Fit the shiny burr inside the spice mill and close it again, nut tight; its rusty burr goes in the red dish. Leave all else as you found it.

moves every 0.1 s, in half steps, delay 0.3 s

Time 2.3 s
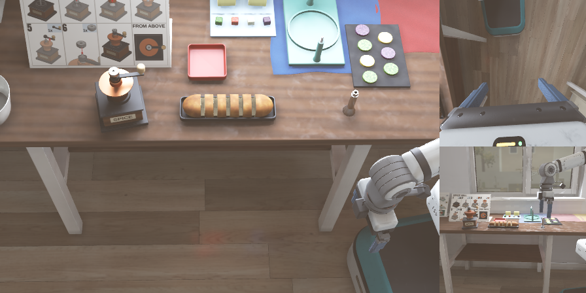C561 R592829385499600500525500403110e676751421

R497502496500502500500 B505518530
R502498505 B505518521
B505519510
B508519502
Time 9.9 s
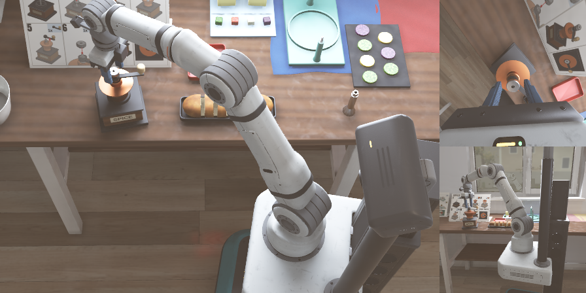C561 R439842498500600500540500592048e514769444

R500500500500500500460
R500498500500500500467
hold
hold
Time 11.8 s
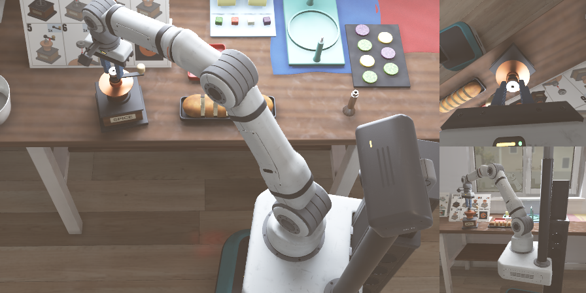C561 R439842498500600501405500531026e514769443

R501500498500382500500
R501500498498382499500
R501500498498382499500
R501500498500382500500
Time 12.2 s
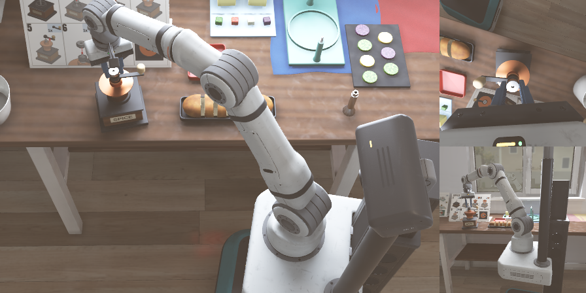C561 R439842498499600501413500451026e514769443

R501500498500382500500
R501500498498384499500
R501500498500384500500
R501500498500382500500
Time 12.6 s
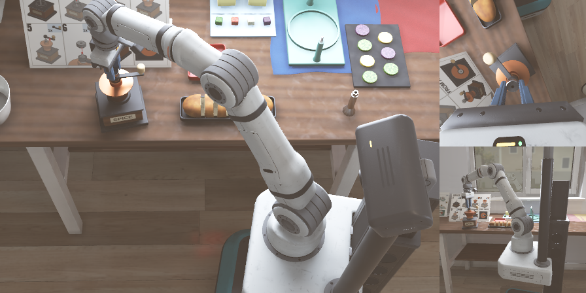C561 R439842498499600500478500402026e514769443

R501500498498382499500
R501500498500382500500
R501500498500382500500
R501500498500382500500
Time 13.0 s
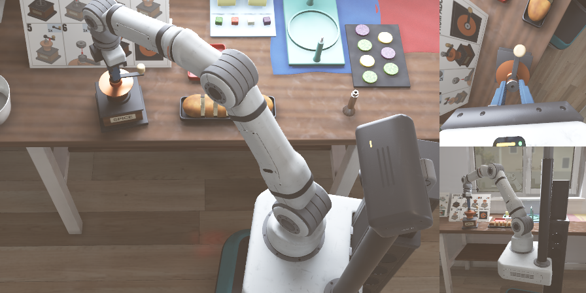C561 R439842498499600500558500418026e514769444

R501500498500384500500
R501500498498384499500
R501500498498382499500
R500500500500390500500
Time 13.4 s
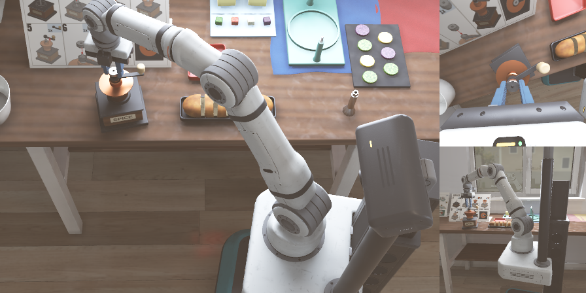C561 R439842498500600500599500488026e514769444

R500500500500428500500
R500500500500472500514
R500500500500494500512
R500500500500500500500
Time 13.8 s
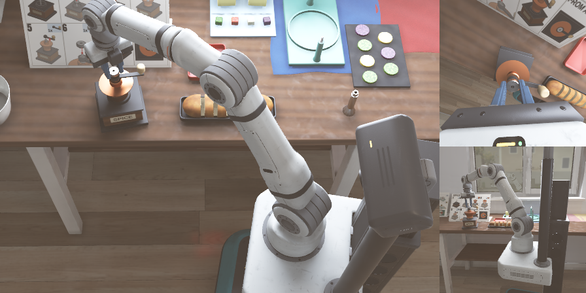C561 R439842498500600500579500561026e514769444

hold
hold
hold
hold
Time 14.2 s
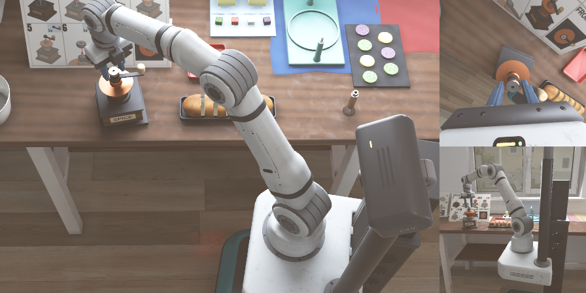C561 R439842498500600500575500566038e514769444

hold
R501500498500546500500
R501500498500590500500
R500500500500612500500
R500500500500614500500
R500500500500616500500
R500498500500616500500
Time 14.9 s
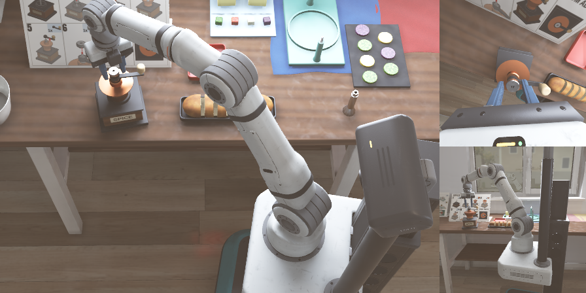C561 R439842497500600500592500540038e514769444

R500498500501616498500
R500500500501616498500
R500500500500614500500
R502500501500614500500
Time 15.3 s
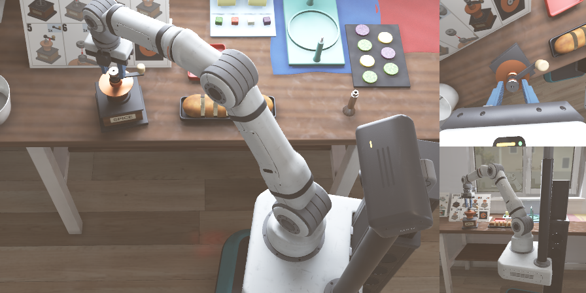C561 R439842498499600500592500461038e514769444

R502500501500616500500
R500500500500616500500
R500500500500614500500
R500498500500614500500
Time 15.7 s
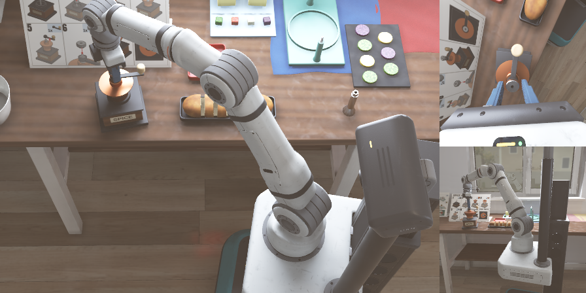C561 R439842498500600500534500406038e514769444

R500500500500616500500
R500500500500616500500
R500500500500614500500
R500500500500614500500
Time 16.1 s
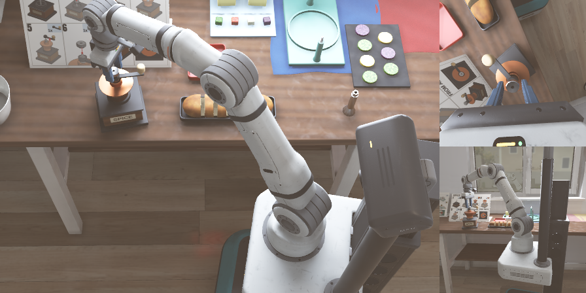C561 R439842498500600500455500411038e514769444

R500500500500614500500
R500500500500616500500
R500498500500616500500
R501498498500616500500
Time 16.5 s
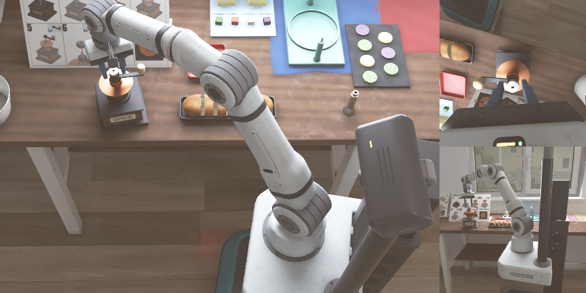C561 R439842498500600500404500472038e514769444

R501500498500614500500
R500500500500606500500
R500500500500570500500
hold
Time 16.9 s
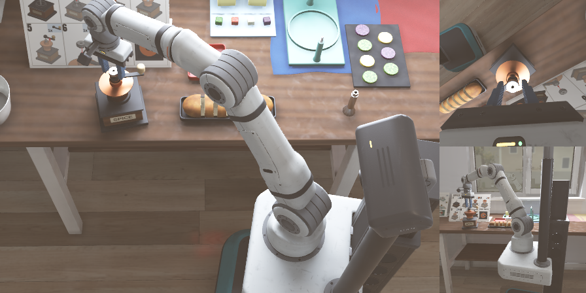C561 R439842498500600500414500552038e514769444

hold
R500500500500500500500
R500500500500500500462
hold
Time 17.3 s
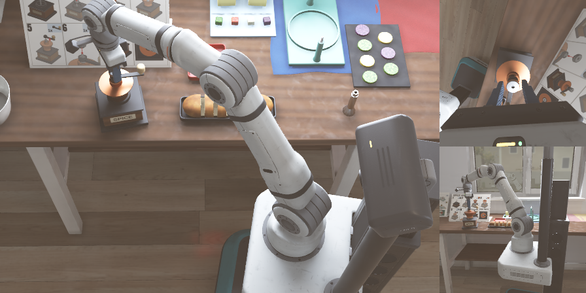C561 R439842498500600500451500587038e514769444

hold
hold
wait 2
R503498499500476500500
R503498499500432500500
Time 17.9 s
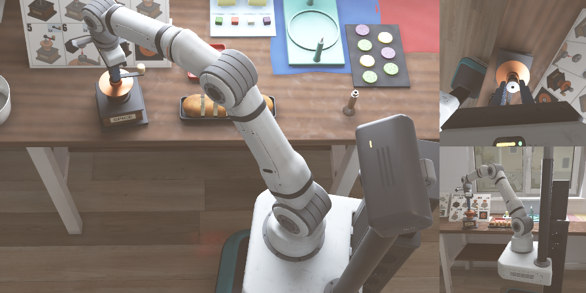C561 R439842498500600500451500587027e514769444

R502498501500398500500
R502498501500386500500
R502498501500384500500
R500500500500384500500
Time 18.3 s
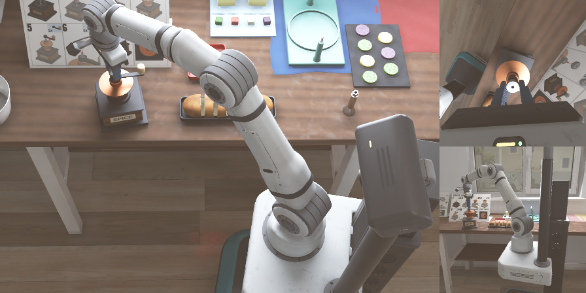C561 R439842498500600500434500575027e514769443

R500500500500384500500
R500500500500384500500
R500500500500386500500
R500500500500386500500
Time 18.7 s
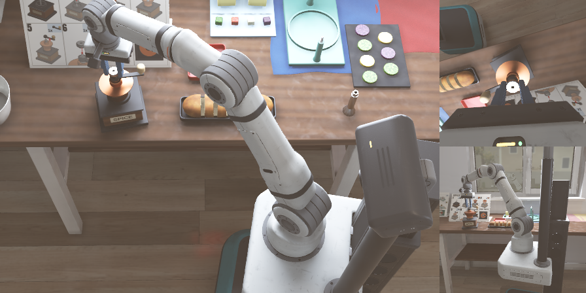C561 R439842498500600500400500503027e514769443

R498500499500384500500
R498500499500384500500
R498500499500384500500
R498500499498386499500
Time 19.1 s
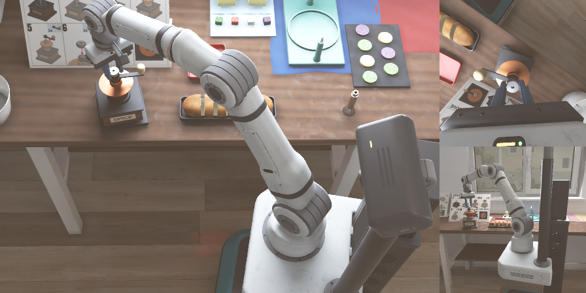C561 R440842498500600500429500430027e514769443

R499500497498386499500
R499500497500384500500
R499500497499384502500
R499500497497384501500
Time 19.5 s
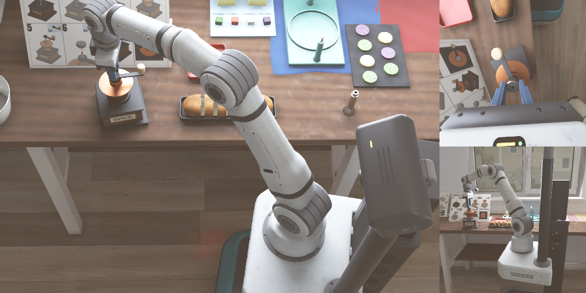C561 R440842498500600500503500400027e514769444

R499500497498384499500
R499500497500384500500
R499500497500386500500
R499500497498386499500
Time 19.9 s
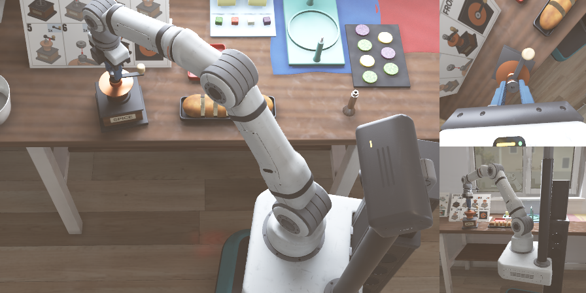C561 R439842498500600500575500434027e514769444

R499500497498384499500
R499500497498384499500
R501500498500410500500
R501500498500452500500
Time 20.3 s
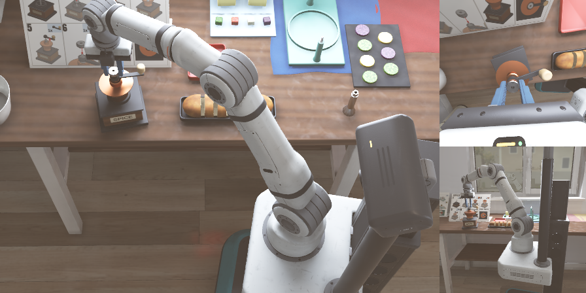C561 R439842498500600500600500509027e514769444

R501500498500486500515
R501500498498498499511
hold
R500500500
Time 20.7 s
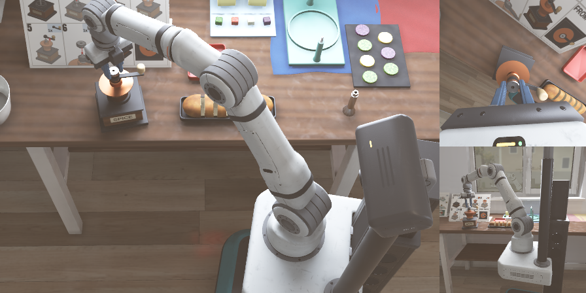C561 R439842498500600500576500565027e514769444

hold
hold
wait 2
R500498500500518500500
R500498500500538500500
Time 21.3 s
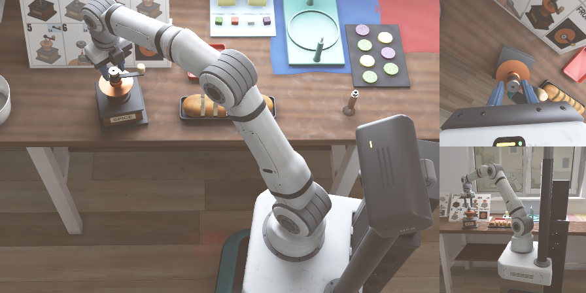C561 R439842498500600499575500566038e513769444

R500498500500568500500
R500498500502594501500
R500498500502608501500
R501500498500612500500
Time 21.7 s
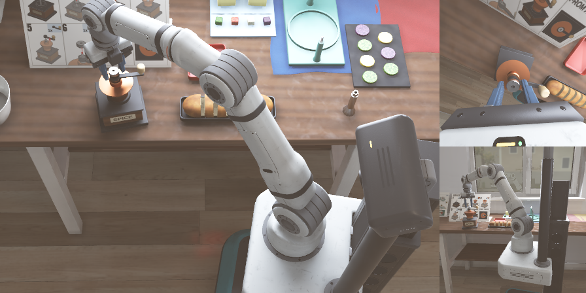C561 R439842498500600499586500552038e513769444

R500500500498612499500
R502500501501612498500
R502500501501612498500
R501500498500612500500
